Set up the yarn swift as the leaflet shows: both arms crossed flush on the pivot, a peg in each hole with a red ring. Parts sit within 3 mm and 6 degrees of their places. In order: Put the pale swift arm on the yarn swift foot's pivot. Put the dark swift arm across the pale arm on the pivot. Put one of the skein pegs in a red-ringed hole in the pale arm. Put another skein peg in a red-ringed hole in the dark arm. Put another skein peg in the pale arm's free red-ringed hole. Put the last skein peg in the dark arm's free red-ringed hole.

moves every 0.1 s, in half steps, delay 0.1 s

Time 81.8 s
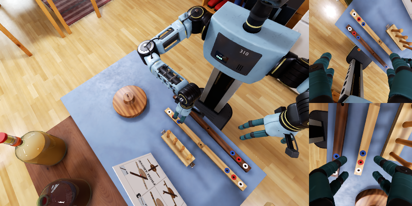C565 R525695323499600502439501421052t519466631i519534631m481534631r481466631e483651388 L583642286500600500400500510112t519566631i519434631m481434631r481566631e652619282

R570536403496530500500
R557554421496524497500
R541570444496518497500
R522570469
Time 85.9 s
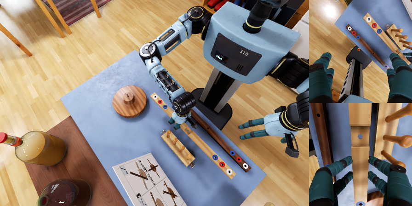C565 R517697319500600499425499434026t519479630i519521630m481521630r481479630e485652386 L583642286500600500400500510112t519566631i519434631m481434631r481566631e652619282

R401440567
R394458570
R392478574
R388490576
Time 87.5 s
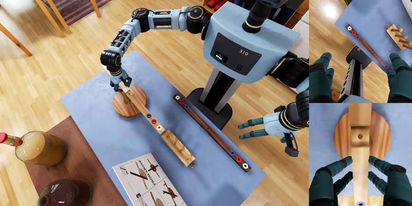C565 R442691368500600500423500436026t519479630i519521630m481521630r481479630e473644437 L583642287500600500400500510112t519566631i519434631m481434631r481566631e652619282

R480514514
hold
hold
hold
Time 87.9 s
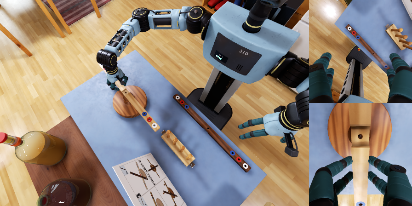C565 R437694371500600500423500436026t519479630i519521630m481521630r481479630e474644438 L583642287500600500400500510112t519566631i519434631m481434631r481566631e652619282

hold
hold
R504496500
R505496497
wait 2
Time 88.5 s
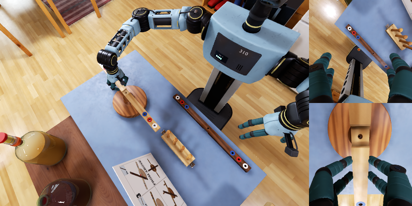C565 R438693371500600500423500436026t519479630i519521630m481521630r481479630e474644438 L583642287500600500400500510112t519566631i519434631m481434631r481566631e652619282

hold
R503502505497500499500
R504506507496500497500
R503508505
R502506504e498498496
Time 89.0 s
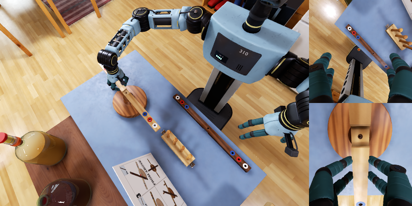C565 R438694371500600499423500436026t519479630i519521630m481521630r481479630e474645439 L583642287500600500400500510112t519566631i519434631m481434631r481566631e652619282

R501508502e499496498
R503512501
R503518501
R503522501
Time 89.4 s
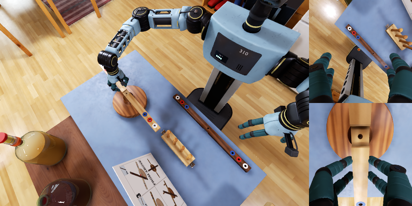C565 R438697371501600499423500436026t519479630i519521630m481521630r481479630e474644439 L583642287500600500400500510112t519566631i519434631m481434631r481566631e652619282

R503526501
R503526501
R503526501
R503522501
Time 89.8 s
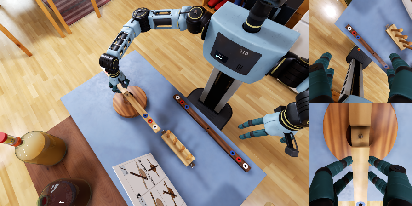C565 R438702371501600499423500436026t519479630i519521630m481521630r481479630e474645439 L583642287500600500400500510112t519566631i519434631m481434631r481566631e652619282

R503512501
R501504502
hold
hold
hold
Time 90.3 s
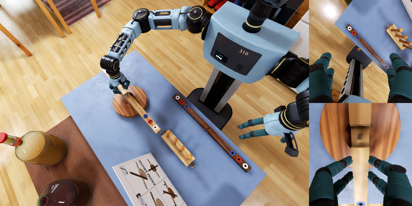C565 R438704371501600499423500436026t519479630i519521630m481521630r481479630e474646439 L583642287500600500400500510112t519566631i519434631m481434631r481566631e652619282

hold
R503500501t500514495i500477490m500477490r500523490
Rt500505499i500492498m500492498r500508498
Rt500499500i500501500m500501500r500499500
Rt500497500i500503500m500503500r500497500
Rt500497500r500497500
hold
R501496502t500495500i500506500m500506500r500494500
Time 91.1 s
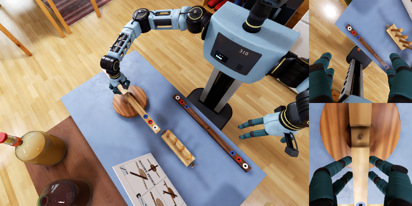C565 R438704371501600499423500436032t519476630i519524631m481524631r481476631e474646439 L583642287500600500400500510112t519566631i519434631m481434631r481566631e652619282

R503480501t500492500i500509500m500509500r500491500
R508462498t500492501
R532446488i500506501m500506501
R558438478t500497501
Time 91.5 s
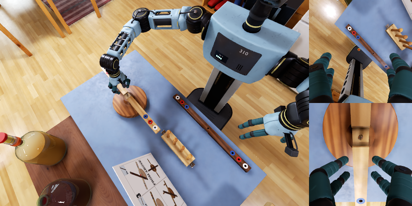C565 R439701371501600499423500436047t519468631i519531631m481531631r481468631e474646439 L583642287500600500400500510112t519566631i519434631m481434631r481566631e652619282

R589450467
R607468460502500499500i500501500m500501500
R619484457
R623494455e494500470
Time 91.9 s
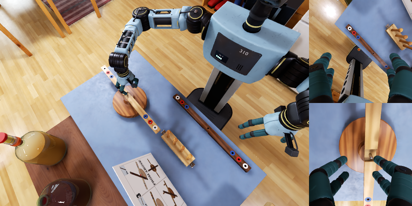C565 R454693365500600499423500436052t519466631i519534631m481534631r481467631e474644439 L583642287500600500400500510112t519566631i519434631m481434631r481566631e652619282

R624498454e494504465
R624500454
R624500454
R623500455
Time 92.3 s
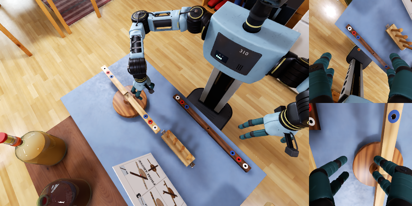C565 R475692356500600500423500436052t519466631i519534631m481534631r481467631e473645434 L583642287500600500400500510112t519566631i519434631m481434631r481566631e652619282

R623500455
R623500455500500500500
R623500455
R623502455e514514406
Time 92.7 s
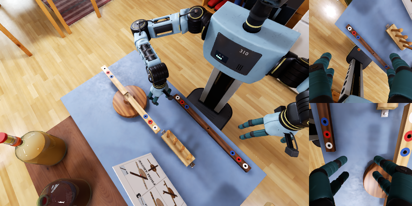C565 R497692348500600500423500436052t519466631i519534631m481534631r481467631e473648422 L583642286500600500400500510112t519566631i519434631m481434631r481566631e652619282

R623510455e521512403
R621518456
R617532457
R614542459499502498500
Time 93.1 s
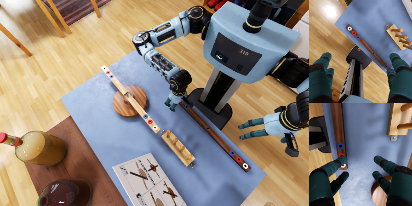C565 R519695339499600500423500436052t519466631i519534631m481534631r481467631e476651404 L583642286500600500400500510112t519566631i519434631m481434631r481566631e652619282

R610552461
R608554462
R603554465
R595550466
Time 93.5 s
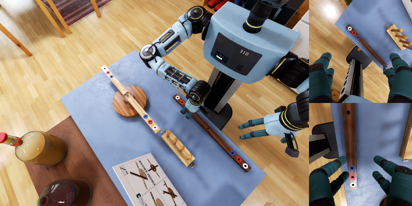C565 R538704332499600501423500437052t519466631i519534631m481534631r481467631e485657388 L583642286500600500400500510112t519566631i519434631m481434631r481566631e652619282

R570542474
R544534485
R520520495
hold
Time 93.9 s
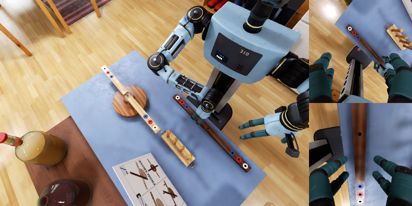C565 R550711327500600501423500437052t519466631i519534631m481534631r481467631e494661379 L583642286500600500400500510112t519566631i519434631m481434631r481566631e652619282

R501502502
hold
hold
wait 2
R497498504
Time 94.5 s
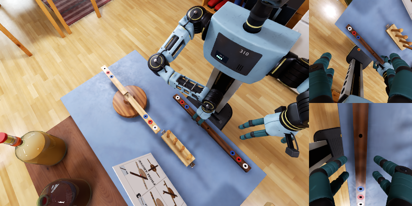C565 R551712327500600500423500437052t519466631i519534631m481534631r481467631e495662379 L583642286500600500400500510112t519566631i519434631m481434631r481566631e652619282

R497500504
R497500504
hold
hold
R499518503e500500500
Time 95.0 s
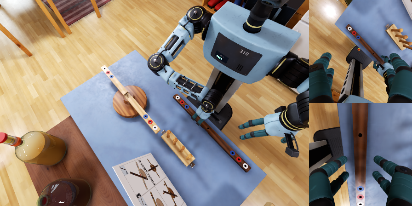C565 R550712327500600500423500437052t519466631i519534631m481534631r481467631e494662379 L583642286500600500400500510112t519566631i519434631m481434631r481566631e652619282

R501538502
R500550500
R499550503t500506500i500494500m500494500r500505501
R499540503t500512500i500488500m500488500r500512501
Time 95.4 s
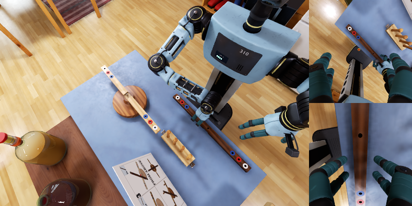C565 R550717327500600500423500437052t519466631i519534631m481534631r481467631e495663379 L583642286500600500400500510112t519566631i519434631m481434631r481566631e652619282

R499526503500500500500t500512500i500488500m500488500
Rt500511500i500488500m500488500r500511500
Rt500506499i500491498m500491498r500509498
Rt500512495i500481493m500481493r500519493
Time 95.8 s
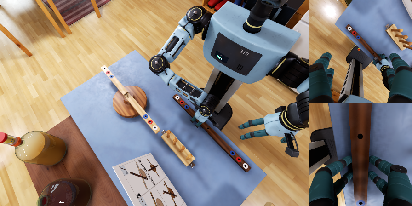C565 R550723327500600501423500437029t519478632i519523631m481523631r481477632e495665380 L583642286500600500400500510112t519566631i519434631m481434631r481566631e652619282

Rt500519492i500472487m500472487r500528487
Rt500516493i500475489m500475489r500525489
Ri500476490r500524490
Ri500476489r500524489
Rt500516494i500475489m500475489r500525489
Rt500517494i500474488m500474488r500526488
R499496503t500517493i500473487m500473487
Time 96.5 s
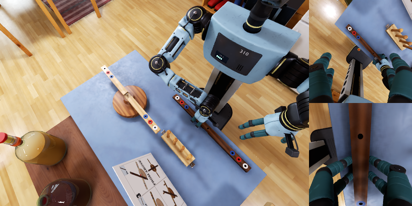C565 R550723327500600501423500437026t519479630i519521631m481521631r481479631e495665380 L583642286500600500400500510112t519566631i519434631m481434631r481566631e652619282

R496482504500498500500
R483462506500494500500i500473488
R456442511499482498500
R429426515499472498500t500518493i500473487m500473487r500528487
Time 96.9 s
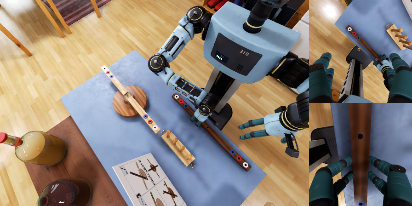C565 R548719328500600501424500435026t519479630i519521631m481521631r481479631e494664380 L583642286500600500400500510112t519566631i519434631m481434631r481566631e652619282

R410418520500464500500
R399412521498460501500
R394412521500458500500
R394414521500458500500e450444561
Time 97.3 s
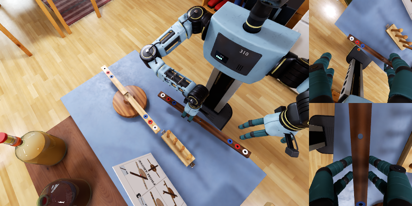C565 R533705331500600500440500420026t519479630i519521631m481521631r481479631e485657388 L583642286500600500400500510112t519566631i519434631m481434631r481566631e652619282

R391426523500456500500
R385440524500456500500
R381460526500454500500
R380476524500454500500
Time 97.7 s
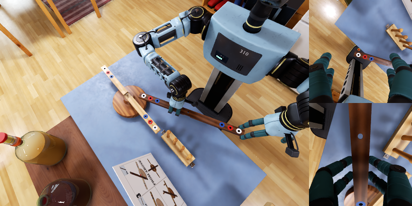C565 R513693334500600500464500407026t519479630i519521631m481521631r481479631e477648399 L583642286500600500400500510112t519566631i519434631m481434631r481566631e652619282

R381490526500452500500
R381496526500452500500
R381498526501454502500
R381498526501454502500
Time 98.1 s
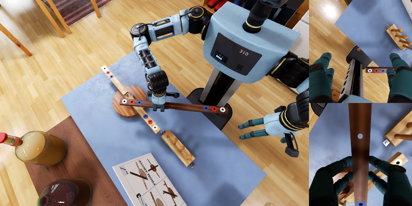C565 R492691339501600500493500400026t519479630i519521631m481521631r481479631e473646411 L583642286500600500400500510112t519566631i519434631m481434631r481566631e652619282

R380498524501454502500
R380500524498452501500e495486531
R382500523498454501500
R383500525498454501500i500472487m500472487
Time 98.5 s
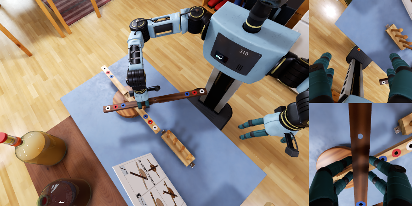C565 R470691343501600500522499402026t519479630i519521631m481521631r481479631e472644418 L583642286500600500400500510112t519566631i519434631m481434631r481566631e652619282

R383502525500454500500
R383502525501454502500
R386502523501454502500
R397502522499458503500
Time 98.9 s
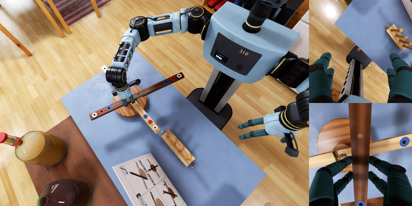C565 R449692347501600500548499413026t519479630i519521631m481521631r481479631e472643420 L583642287500600500400500510112t519566631i519434631m481434631r481566631e652619282

R423508516499468503500
R450512511499480503500
R477510507
hold
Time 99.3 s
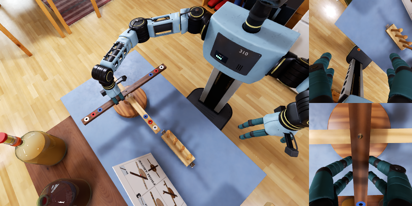C565 R436694350501600499564499423026t519479630i519521631m481521631r481479631e472643418 L583642287500600500400500510112t519566631i519434631m481434631r481566631e652619282

R500500500
hold
hold
hold
R503498501502500499500
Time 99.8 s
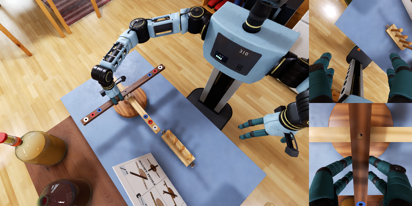C565 R435694350500600499564499423026t519479630i519521631m481521631r481479631e472643417 L583642287500600500400500510112t519566631i519434631m481434631r481566631e652619282

R504502500
R506508499504500498500
R506514499
R505518502503500496500
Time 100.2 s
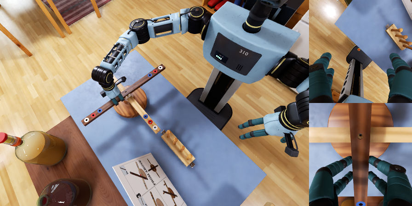C565 R436695349501600501564500423026t519479630i519521631m481521631r481479631e472643417 L583642287500600500400500510112t519566631i519434631m481434631r481566631e652619282

R504518503
R504518503
R503518501
R501520502
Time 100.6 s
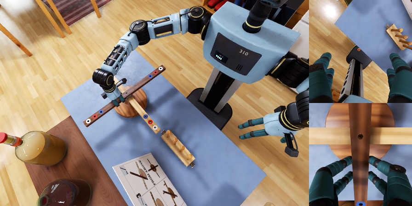C565 R436699349502600501564500423026t519479630i519521631m481521631r481479631e472645416 L583642287500600500400500510112t519566631i519434631m481434631r481566631e652619282

R501522502
R503522501
R504516503
R504508503
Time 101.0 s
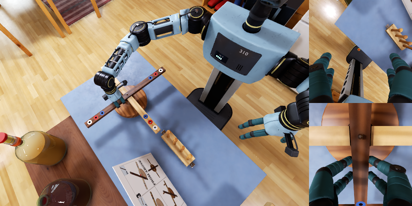C565 R436703349502600501564500423026t519479630i519521631m481521631r481479631e473646416 L583642287500600500400500510112t519566631i519434631m481434631r481566631e652619282

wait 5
R504496500
hold
hold
hold
R503498501t500509498i500485495m500485495r500515495
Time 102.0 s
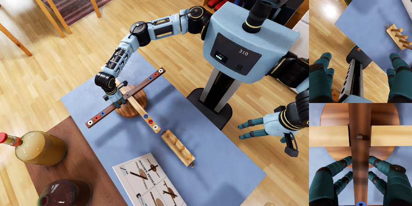C565 R436704349502600501564500423026t519479630i519521631m481521631r481479631e473647416 L583642287500600500400500510112t519566631i519434631m481434631r481566631e652619282

Rt500499500i500499500m500501500r500501500
R503498501500502500500t500498500i500502500m500502500r500498500
Rt500497500i500504500m500504500r500496500
hold
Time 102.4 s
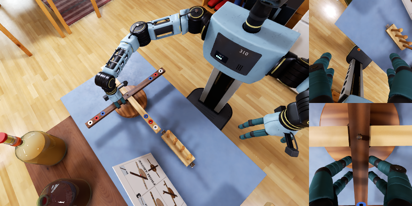C565 R436704349502600501564500423030t519476631i519523631m481523631r481477631e473647416 L583642287500600500400500510112t519566631i519434631m481434631r481566631e652619282

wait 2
Rt500499500i500501500m500501500r500499500
R503488501t500494500i500505500m500505500r500495500
R504472500499498503500i500505500r500495500e497486499
R522456491497492504500t500503500i500496500m500496500r500504500e497480508
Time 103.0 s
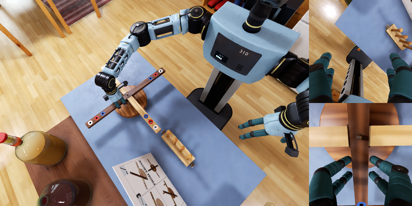C565 R436704349502600501564500423036t519474631i519526631m481527631r481474631e473647416 L583642287500600500400500510112t519566631i519434631m481434631r481566631e652619282

R550450475493484508500t500509499i500488498m500488498r500512498e496480515
R580452458487476511500t500501500i500497500m500497500r500503500
R599456447485470514500t500507498i500488497m500488497r500512497
R609464441483466515500t500498501i500504501m500504501r500496501
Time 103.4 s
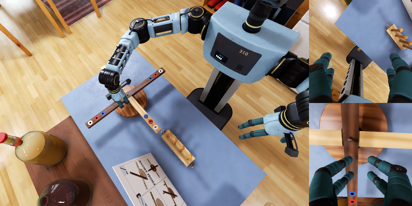C565 R443696345497600497570500428028t519477630i519521630m481521630r481479630e472643418 L583642287500600500400500510112t519566631i519434631m481434631r481566631e652620282

R614474437480462514500
R616486436478462513500
R616494436477462512500
R616498436477462512500e504508476
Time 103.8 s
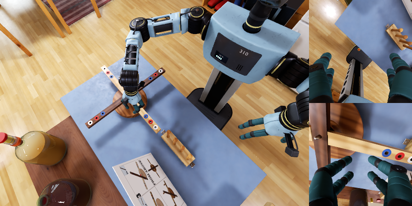C565 R462691333489598485584501445032t519476631i519524631m481524631r481476631e472644418 L583642286500600500400500510112t519566631i519434631m481434631r481566631e652620282

R616500436478462509500e505506469
R616502436475462508500
R615504439474462506500
R612504438475462504500
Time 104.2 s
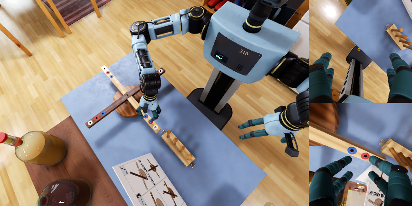C565 R482691321488594469594501466034t519475631i519525631m481525631r481475631e473645413 L583642286500600500400500510112t519566631i519434631m481434631r481566631e652619282

R605504441475464504500
R588508452479470504500
R562516467486480503500
R534516483491488500500
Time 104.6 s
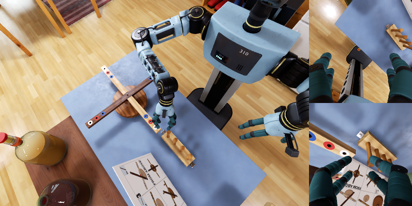C565 R501692310493588454599500486034t519475631i519525631m481525631r481475631e475649406 L583642286500600500400500510112t519566631i519434631m481434631r481566631e652619282

hold
hold
hold
hold
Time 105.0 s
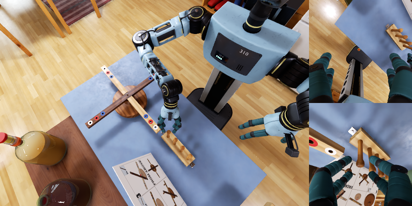C565 R505694308496587450600500492034t519475631i519525631m481525631r481475631e476650405 L583642286500600500400500510112t519566631i519434631m481434631r481566631e652619282

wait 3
R499500503
hold
hold
R500510504
R501522506
R503530505
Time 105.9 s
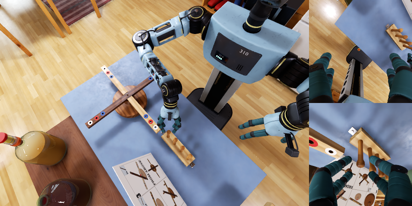C565 R505694308496587450600500492034t519475631i519525631m481525631r481475631e476651405 L583642286500600500400500510112t519566631i519434631m481434631r481566631e652619282

R502532504t500505500i500495500m500495500r500505500
R501526502
R501518502t500505500i500495500r500505500
Rt500505500i500495500m500495500r500505500
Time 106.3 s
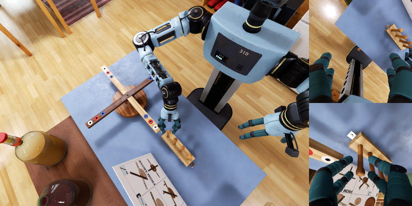C565 R505700308496587450600500492027t519479631i519522631m481522631r481478631e476653405 L583642286500600500400500510112t519566631i519434631m481434631r481566631e652619282

Rt500505500i500495500m500495500r500505500
R501500502t500505500i500495500r500505500
Rt500505500i500495500m500495500r500505500
Rt500505500i500495500m500501500r500500499
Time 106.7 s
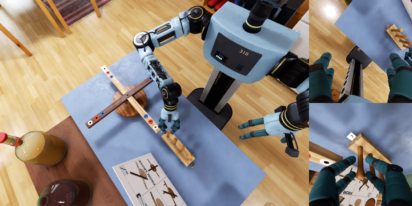C565 R505701308496587450600500492016t519484631i519517631m481518631r481483631e476654406 L583642286500600500400500510112t519566631i519434631m481434631r481566631e652619282

Rt500505500i500495500r500499500
Rt500505500i500495500m500501500
Rt500505500i500495500
Rt500505500i500495500
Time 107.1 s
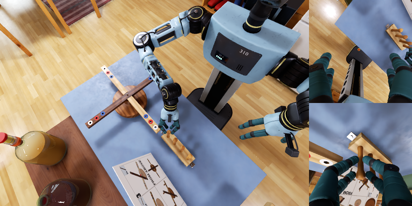C565 R505701308496587450600500492005t519490631i519511631m481519631r481482631e476654405 L583642286500600500400500510112t519566631i519434631m481434631r481566631e652619282

Rt500504500i500495500m500499500r500501500
Rt500502499i500496499m500495499r500505499
R499498503t500502500i500496500m500495500r500506500
R499492503t500502499i500497499m500498499r500502499
R500484504t500506497i500491496m500493497r500507497
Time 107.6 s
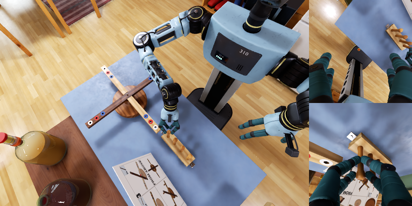C565 R505701308496587450600500492000t519494631i519507632m481517631r481483631e476654405 L583642286500600500400500510112t519566631i519434631m481434631r481566631e652619282

R500470504t500510495i500486492m500486494r500513494
R496456509t500512494i500483491m500483493r500517493
R478436524i500483491
R462420541500498500500e482460545
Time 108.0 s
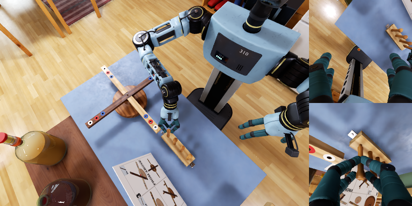C565 R505697309496587450600500492000t519495631i519506631m481516631r481485631e476652406 L583642286500600500400500510112t519566631i519434631m481434631r481566631e652619282

R446410558e480454563
R437408567500496500500e483452573
R430416575500496500500
R424428580500496500500
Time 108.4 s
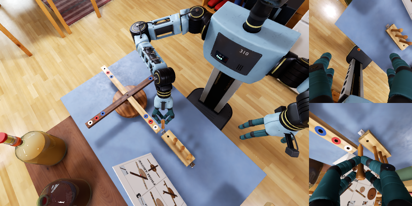C565 R497682317496586450600500493000t519495631i519506631m481516631r481485631e472645416 L583642286500600500400500510112t519566631i519434631m481434631r481566631e652619282

R417446586500496500500
R414462592503494501500
R409480596503494501500
R408492597502494499500
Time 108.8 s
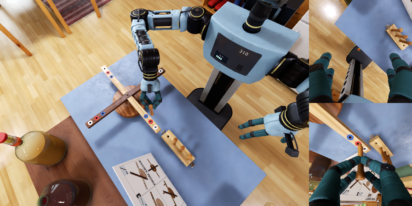C565 R483671332498586450600500496000t519495631i519506631m481516631r481485631e472640434 L583642286500600500400500510112t519566631i519434631m481434631r481566631e652620282

R408498597500496500500
R408498597500496500500
R408498597501496502500
R408500597503496501500
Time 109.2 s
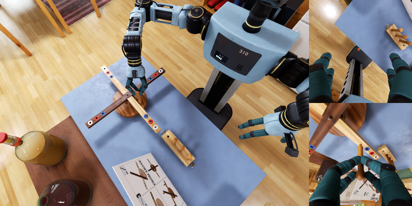C565 R466670349499586449600500499000t519495631i519506631m481516631r481485631e477638451 L583642287500600500400500510112t519566631i519434631m481434631r481566631e652620282

R409500596501496502500
R409500596500494500500
R409500596
R409504596503496501500
